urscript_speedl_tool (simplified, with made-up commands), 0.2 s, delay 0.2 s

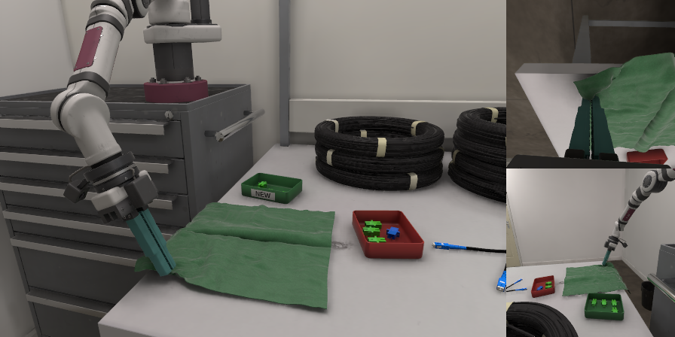R -141 301 459, 39 92 -9, 36 -6 93, 2. Camera 1085, -1 32 95, 100 3 0

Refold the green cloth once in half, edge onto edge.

speedl(in_tool([-0.002, 0.000, -0.003, 0.00, 0.00, 0.00]), a=5)
rq_move(255)
